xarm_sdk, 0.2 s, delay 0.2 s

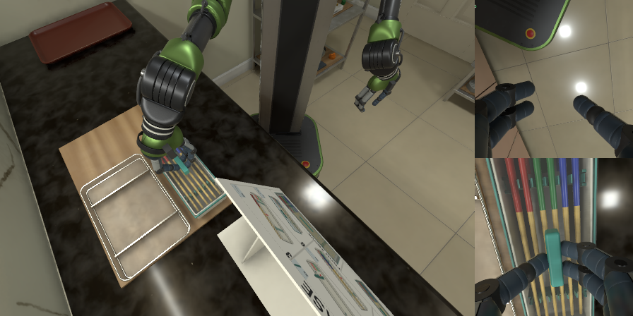R 506 -342 270, -6 6 -100, -64 76 8, 8, tips 0 -12 143, 12 13 146, -12 13 146. L 172 265 109, 0 0 -100, -34 94 0, 40, tips 0 29 146, 12 -28 147, -12 -28 147. Base. Camera 780 -157 773, -50 -7 -86, -3 100 -6
right.set_servo_cartesian([506.2, -342.0, 270.4, 175.3, -0.4, -139.9])
right.set_gripper_position(53)
right.move_thumb(0.0, -11.9, 143.1)
right.move_index(11.5, 12.9, 146.2)
right.move_middle(-11.5, 13.1, 145.7)
left.set_servo_cartesian([171.5, 264.8, 108.8, 179.8, 0.3, -160.1])
left.set_gripper_position(269)
left.move_thumb(0.0, 29.1, 145.6)
left.move_index(11.5, -27.9, 146.8)
left.move_middle(-11.5, -27.9, 146.8)
base.move(0.0, 0.0, 0.0)

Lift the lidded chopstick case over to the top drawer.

right.set_servo_cartesian([506.7, -341.9, 269.0, 174.8, -0.4, -139.9])
right.set_gripper_position(0)
right.move_thumb(0.0, 4.2, 136.0)
right.move_index(11.5, -4.8, 138.6)
right.move_middle(-11.5, -2.4, 139.7)
left.set_servo_cartesian([173.1, 264.2, 108.9, 179.7, 0.2, -160.1])
left.move_thumb(0.0, 29.0, 145.0)
left.move_index(11.5, -27.5, 146.6)
left.move_middle(-11.5, -27.5, 146.6)
base.move(0.1, 0.0, 0.0)
